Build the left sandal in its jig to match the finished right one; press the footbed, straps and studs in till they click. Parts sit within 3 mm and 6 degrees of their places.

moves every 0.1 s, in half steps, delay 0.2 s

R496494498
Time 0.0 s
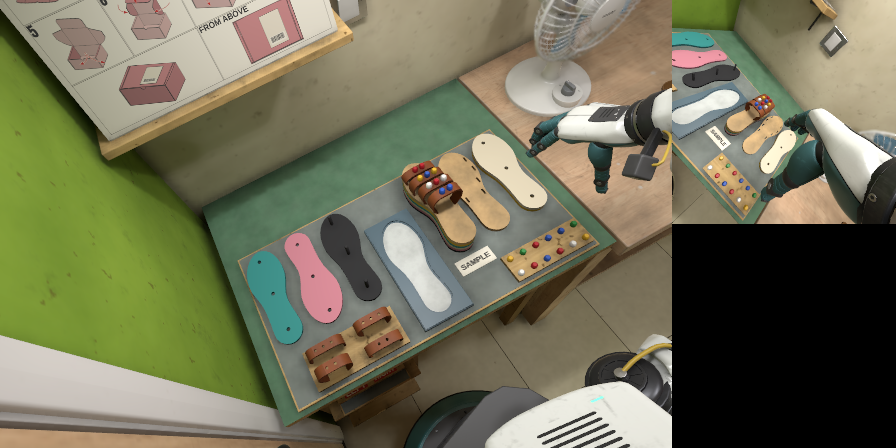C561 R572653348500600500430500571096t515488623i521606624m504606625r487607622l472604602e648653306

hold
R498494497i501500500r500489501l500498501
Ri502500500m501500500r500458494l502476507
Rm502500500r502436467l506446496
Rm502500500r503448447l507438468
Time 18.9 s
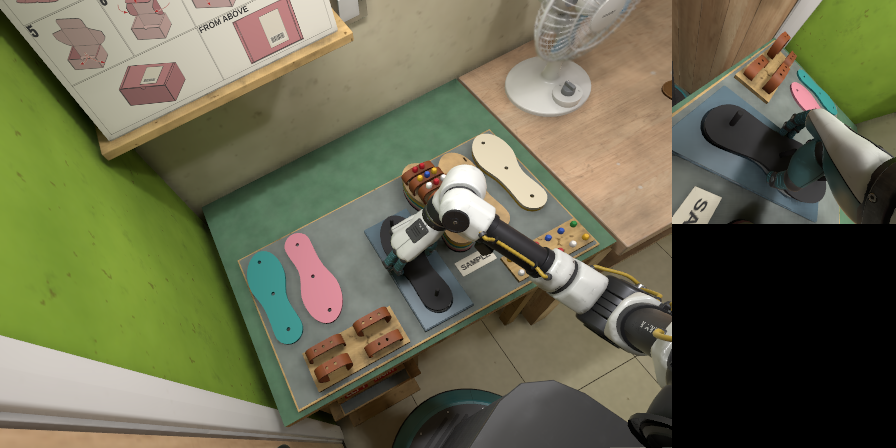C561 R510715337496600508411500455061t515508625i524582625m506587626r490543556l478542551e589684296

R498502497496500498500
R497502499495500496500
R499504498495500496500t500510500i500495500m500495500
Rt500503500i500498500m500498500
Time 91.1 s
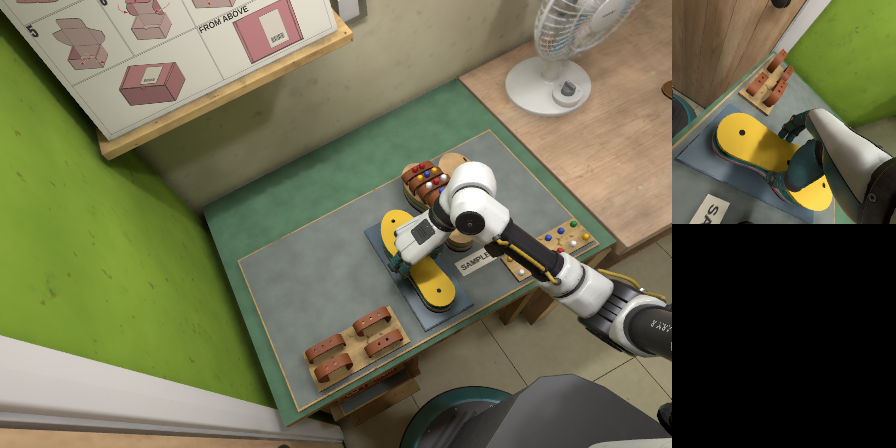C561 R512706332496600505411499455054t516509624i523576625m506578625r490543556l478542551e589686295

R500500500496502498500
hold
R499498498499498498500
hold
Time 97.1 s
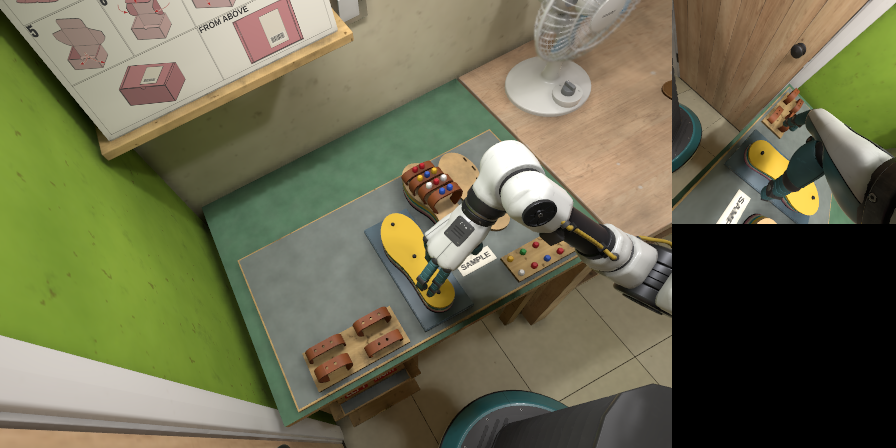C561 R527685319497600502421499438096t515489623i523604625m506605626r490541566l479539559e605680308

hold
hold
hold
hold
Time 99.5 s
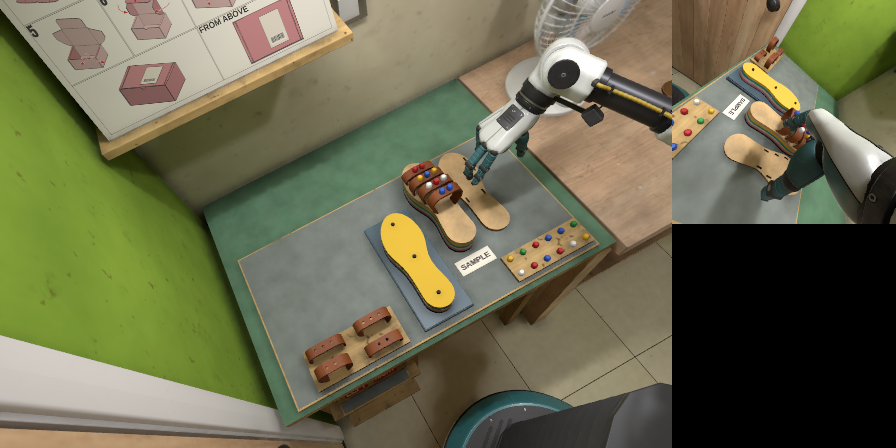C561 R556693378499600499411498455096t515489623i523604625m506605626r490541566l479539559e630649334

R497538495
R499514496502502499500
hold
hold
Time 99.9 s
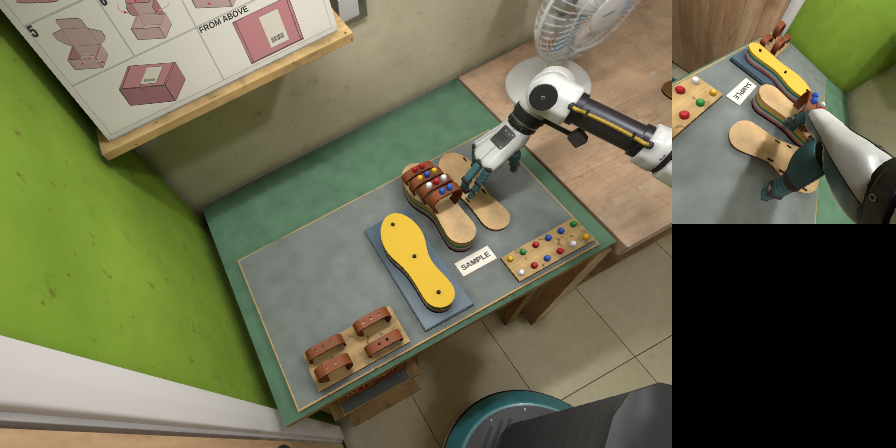C561 R555706379499600499411499454096t515489623i523604625m506605626r490541566l479539559e626655331

hold
R497524495
R496550493
R494564492
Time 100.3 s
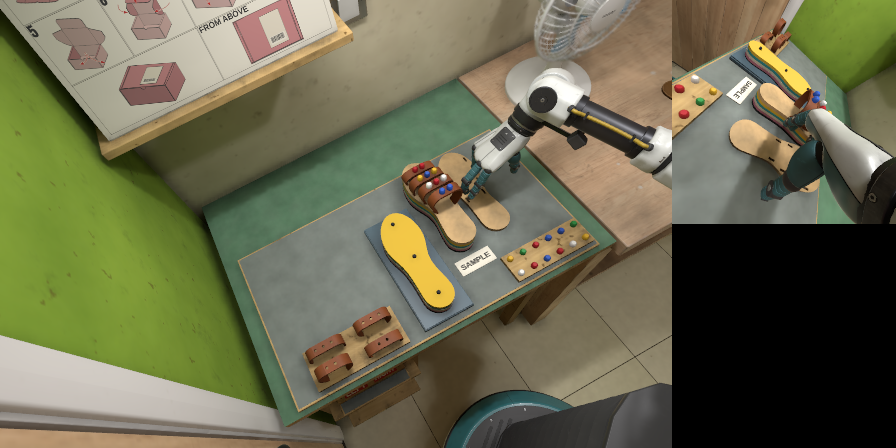C561 R556706379499600500411499455096t515489623i523604625m506605626r490541566l479539559e626656331

R495554496t500510502i500495501m500496500
R497538495
R498520497t500509501i500495500m500496500
R501506497t500504500m500496500
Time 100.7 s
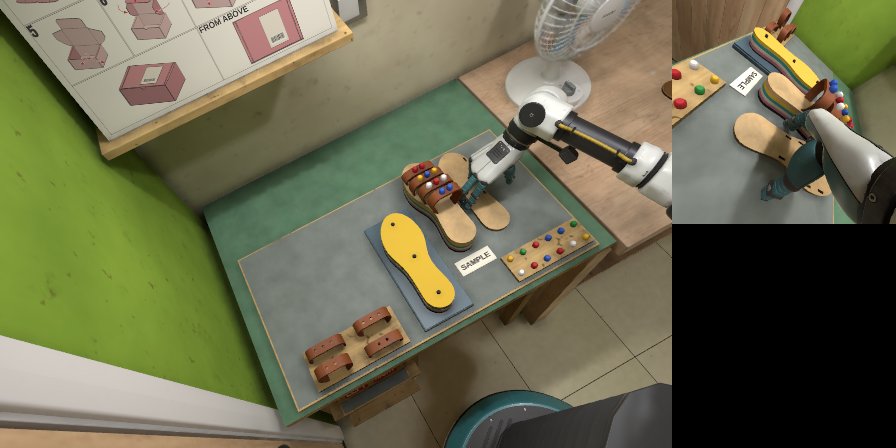C561 R555719378499600499411499455094t515493624i523601626m506603626r490541566l479539559e621661327

Rt500503500i500502500m500495500
Rt500504500
Rt500505500
Rm500494500
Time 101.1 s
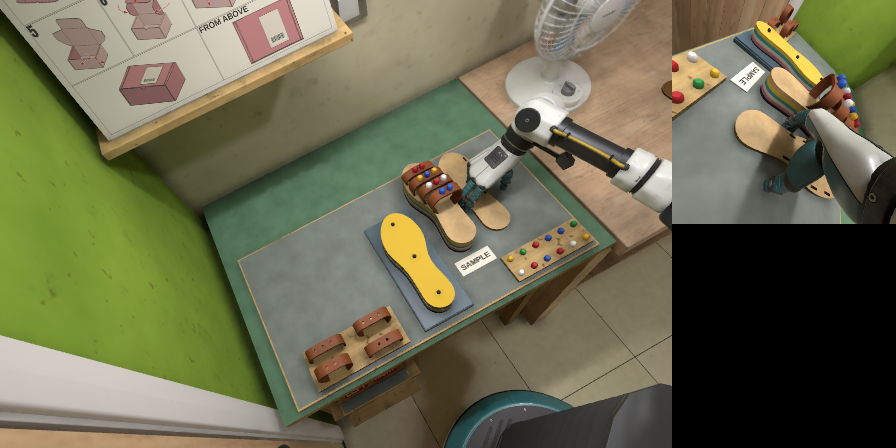C561 R554720378499600500411499455087t515498624i523601625m506600625r490541566l479539559e620662327

Rt500506500
Rt500506500
Rt500507501i500501500m500500501
Rt500507501
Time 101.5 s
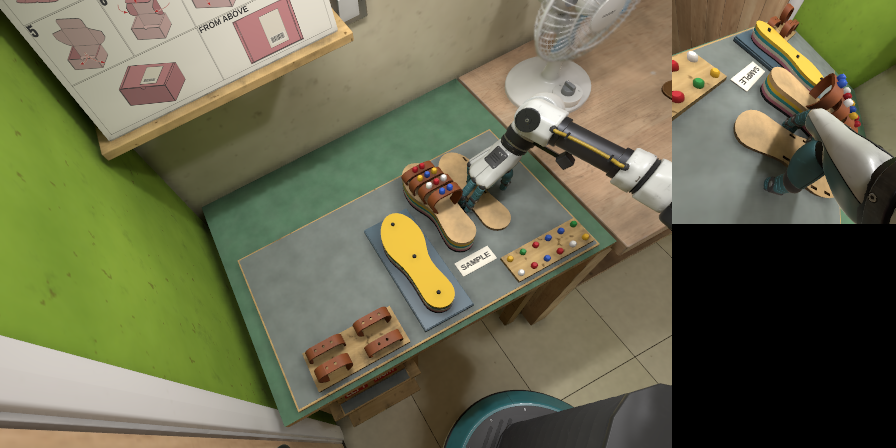C561 R554720378499600500411499455084t515500624i523601626m507598625r490541566l479539559e620662327

hold
Rt500505500i500501500
Rt500504500
hold
Rt500505500
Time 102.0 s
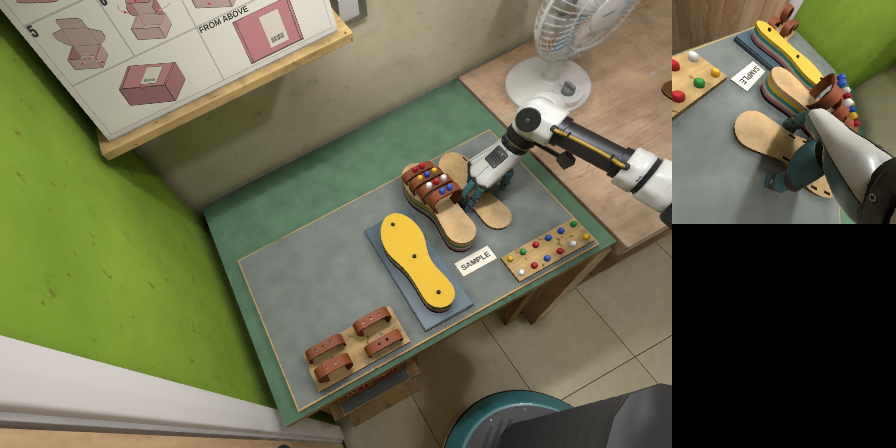C561 R555720378499600500411499455082t515504624i524603625m507598625r490541566l479539559e620662327

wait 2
Rt500505500
hold
Rt500505500
Ri500497501m500498500r500500499
Rt500513500i500493502m500494500r500500497l500500498
Rt501520499i500490503m500490500
Rt501521499i500491502m499489500r500500497l501500497
Rt501520498i500492501m499490500r500500497
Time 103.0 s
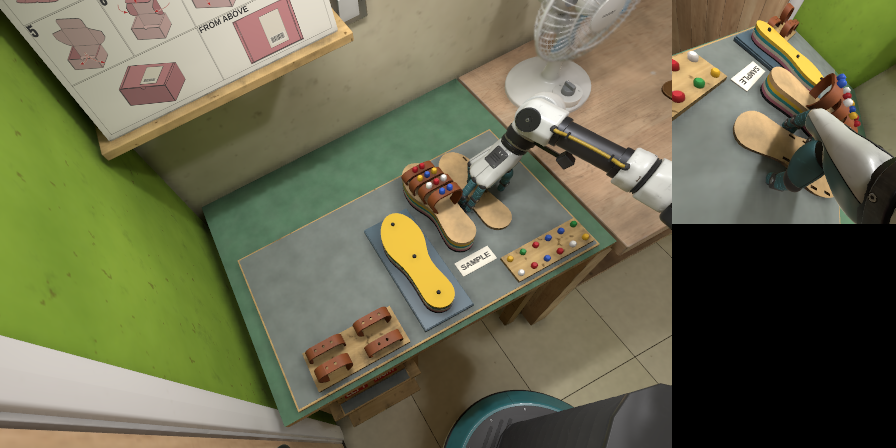C561 R555720378499600500411500455071t515510625i524597627m507595625r490541564l479539558e620662327

Rt501516497i500492499m500490499l501501497
Rt501515497i500493499m500489499r500500497
Ri500494498r500500497l500500498
Rt500514497i499492499m500488499l500500498
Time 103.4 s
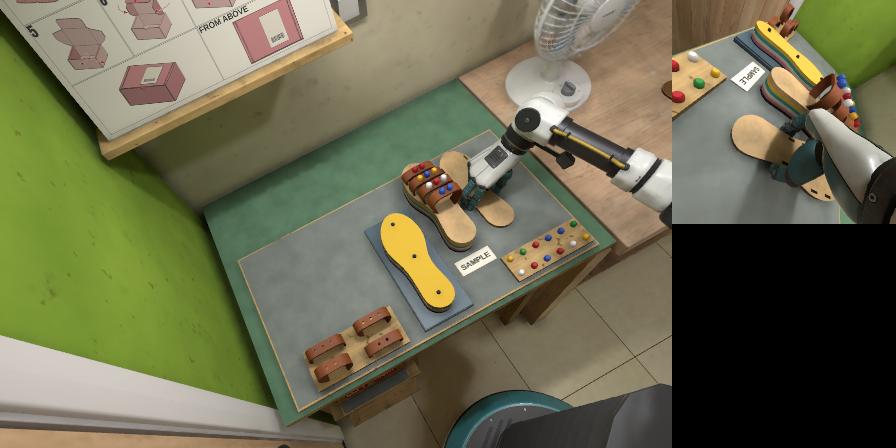C561 R554720378499600500411499455054t516521624i524591628m506590625r490541561l479540555e620662327

Rm500487498r500501497l500500498
Rt500515497i499492500m500486498l500501498
hold
R503500498r499501498l500501499
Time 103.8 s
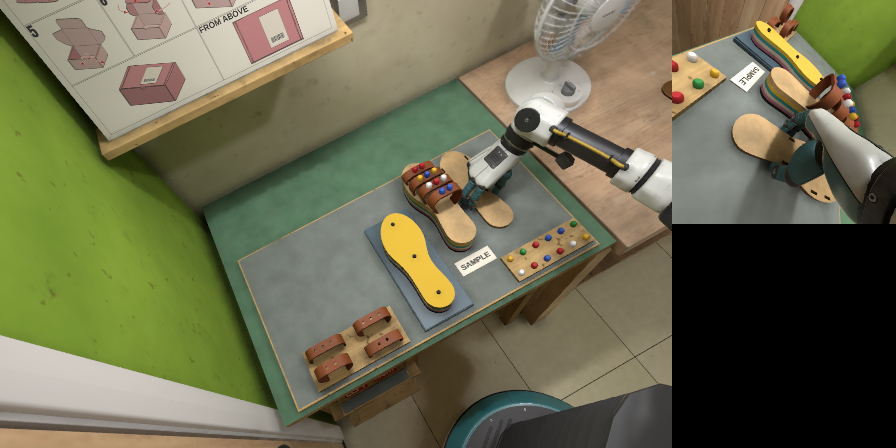C561 R554720378499600500411499455053t516522624i523589626m506589625r491541557l479540552e620662327

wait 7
R503488498
R503476498t499513497i500494500m500488499r500501499l500501499
R502462499t499512498i500496500m500490499
R501452497
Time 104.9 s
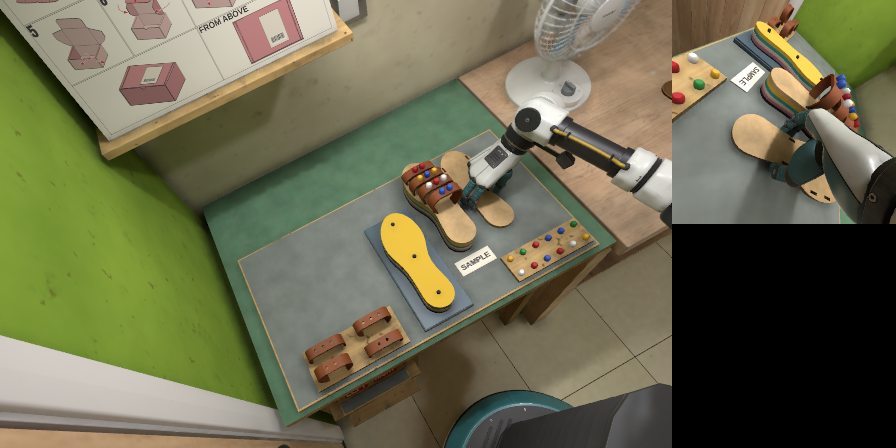C561 R555719378500600500411500455053t516521624i523588626m506589625r490542556l478541551e621662327

R503432498
R506410498t500513497
R508390502
R507384500
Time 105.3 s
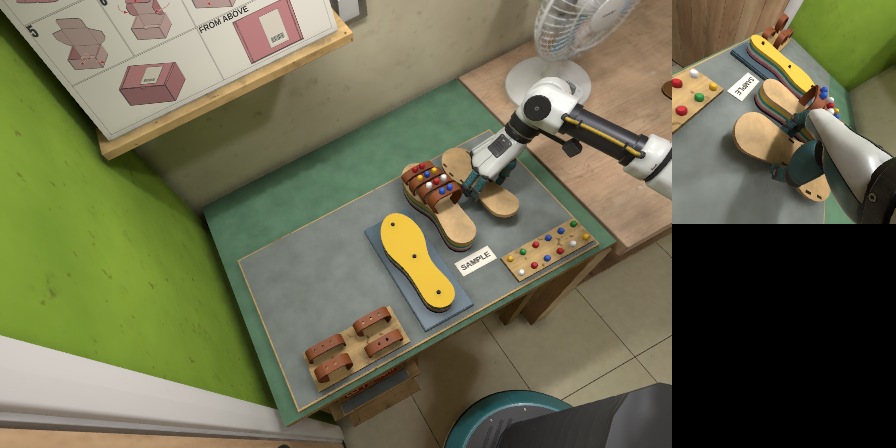C561 R555708378500600500411500455053t515520624i523588626m506588625r490543555l478542550e625658330

R497386488
R480396470501500502500
R455432443
R435468421504500502500
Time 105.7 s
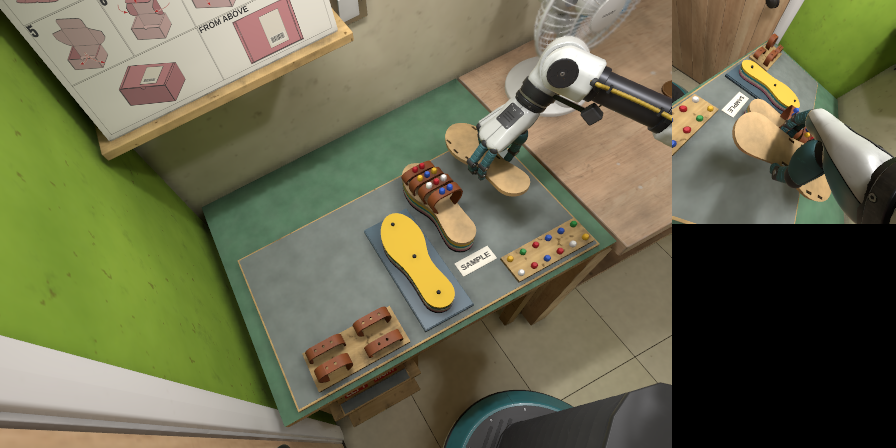C561 R554684376499600501411499455053t515520624i523588626m506588625r490543555l478542550e633643336

R421492406505500504500
R420496404505500504500
R419498407505500504500
R422498408505500504500
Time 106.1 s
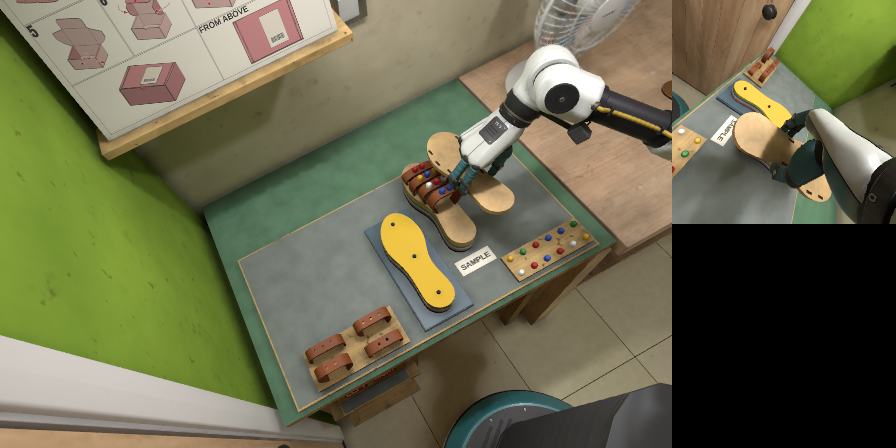C561 R540680360497600503411499455053t515520624i523588626m506588625r490543555l478542550e628652333

R421498406505500504500
R422500408505500504500
R426516414506498501500
R439536426506498501500
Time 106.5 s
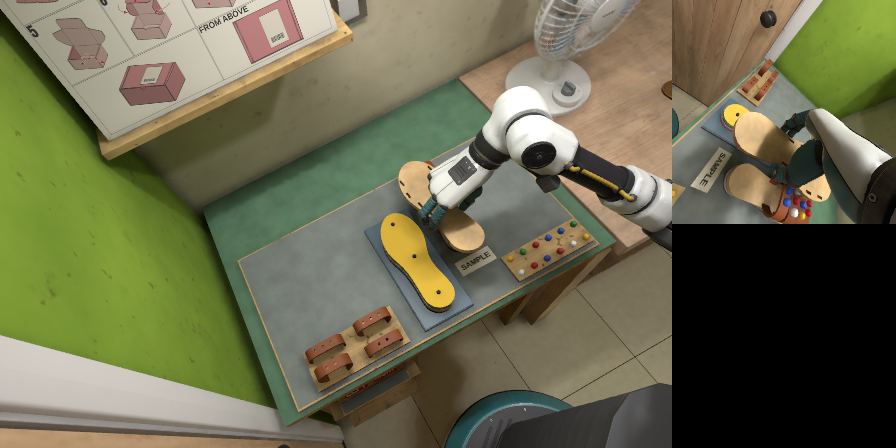C561 R524681342495600507411498455053t515520624i523588626m506588625r490543555l478542550e609670320

R457562447
R476578468
R489574483
R496560491
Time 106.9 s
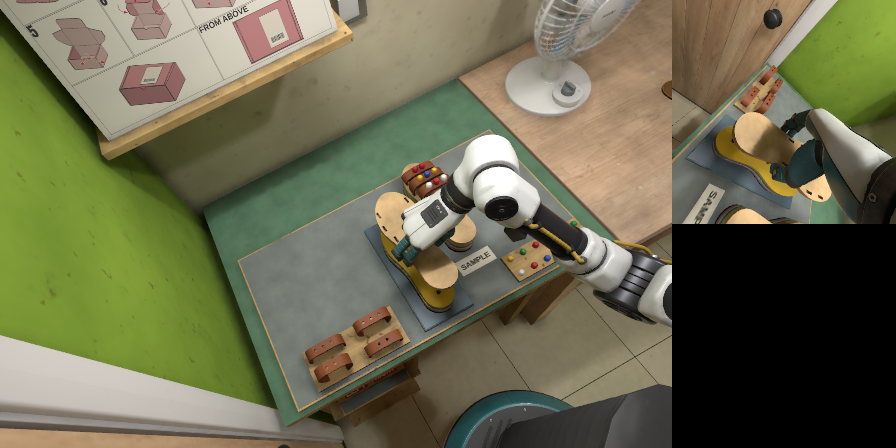C561 R515692331495599509411499454053t515520624i523588626m506588625r490543555l478542550e596682303

R499532496
R499512496
hold
hold
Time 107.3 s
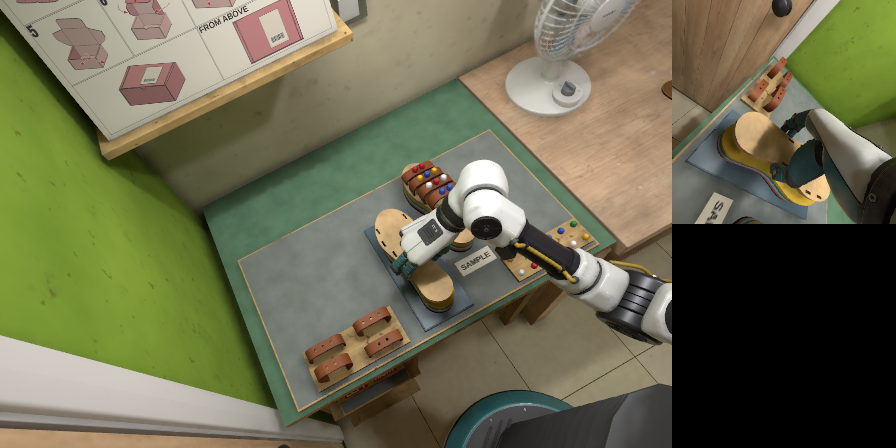C561 R514701330494599509411499454053t515520624i523588626m506588625r490543555l478542550e596684298

hold
R503500498506502501500
R507506496509504503500
R508510494512504504500
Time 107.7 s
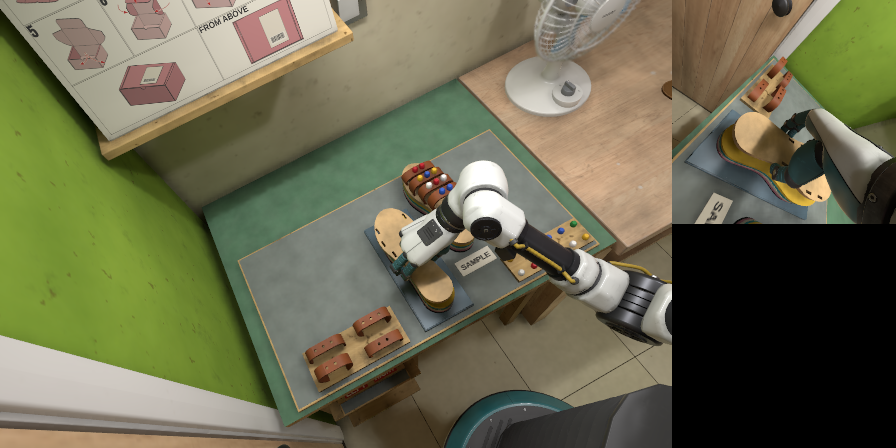C561 R514701330494599510411499455053t515520624i523588626m506588625r490543555l478542550e597684298

R508510494512502504500
R507510496512502504500
R507510496512502504500
R505508497509502503500
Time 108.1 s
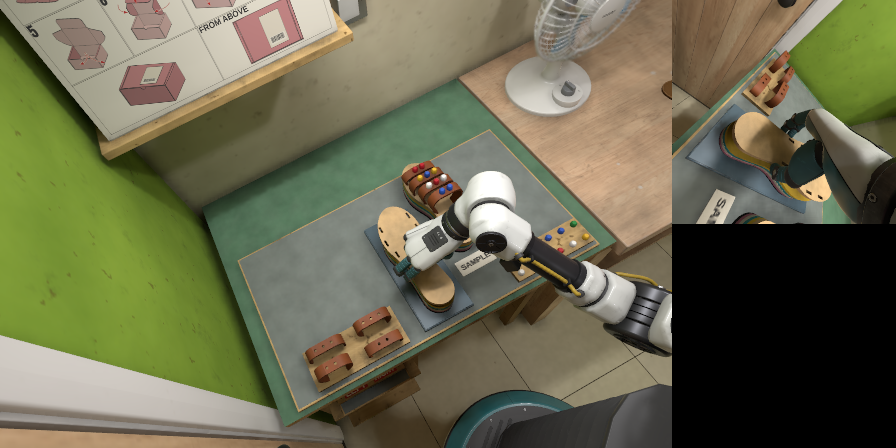C561 R516704330492598518410501457053t515520624i523588626m506588625r490543555l478542550e599687293

R502506496
R502502499
R502500499
R498498501
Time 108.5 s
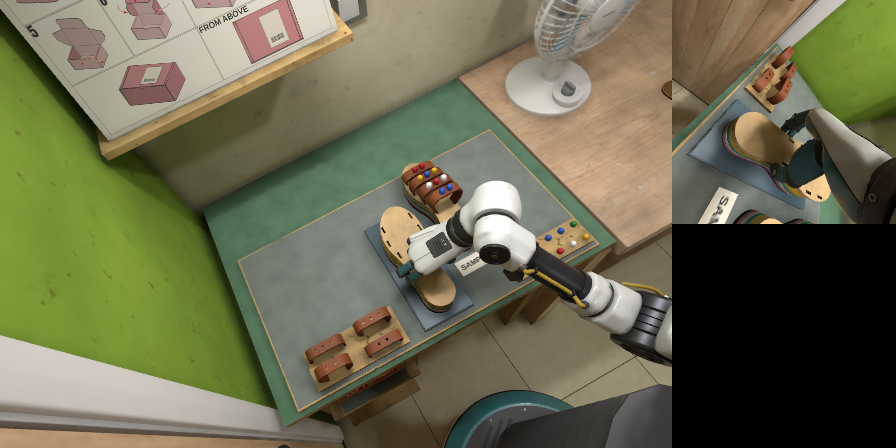C561 R516705330491597522409501457053t515520624i523588626m506588625r490543555l478542550e601688291

R496498498
R497498495
R499498491
R503498493
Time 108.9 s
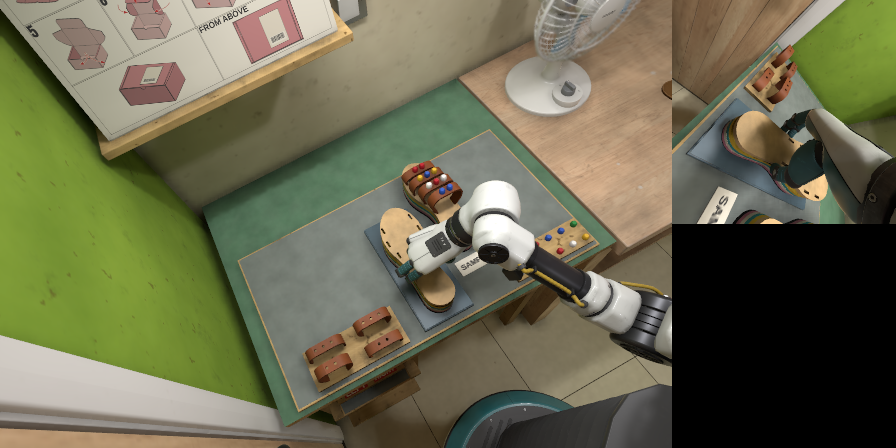C561 R516706330491597522409501457053t515520624i523588626m506589625r490543555l478542550e601688291

R505498497
R504498499
R501498502499500498500
R498500501
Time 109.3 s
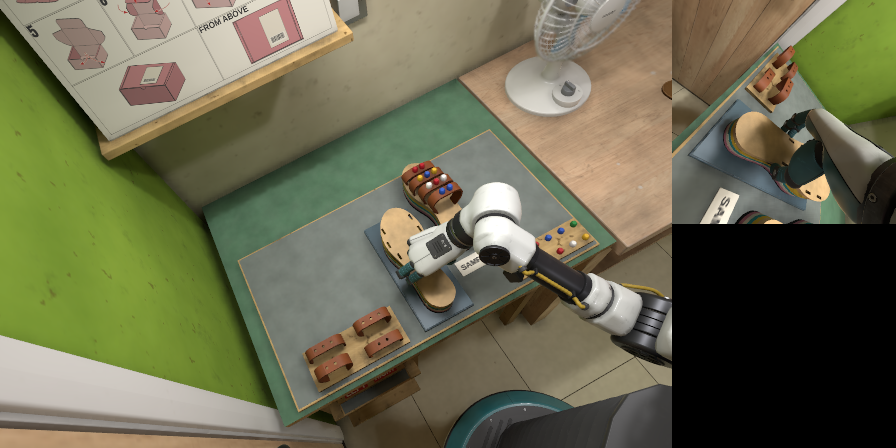C561 R516706329491597522409501458053t515520624i523588626m506589625r490543555l478542550e601688290

R497500499496502498500
R498500497496500498500
R498498497496498498500
R499498498496498498500
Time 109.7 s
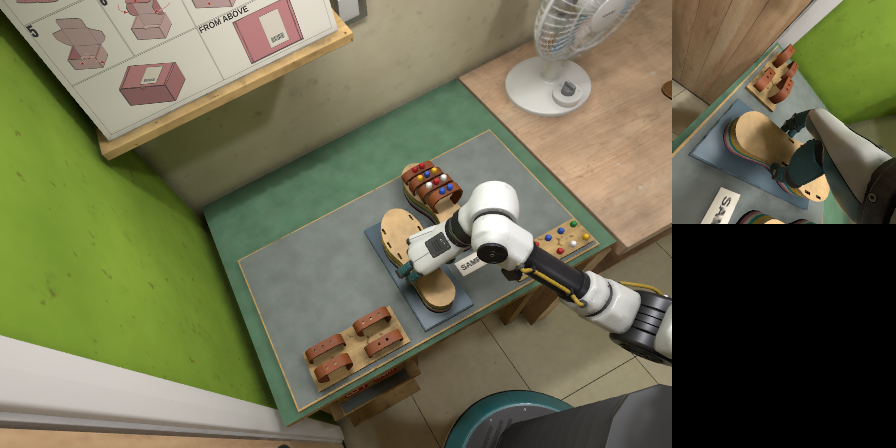C561 R516707330492598520409501458053t515520624i523589626m506589625r490543555l478542550e601688291

R500498500496502498500
R500498500496502498500
R499498498497500499500
hold
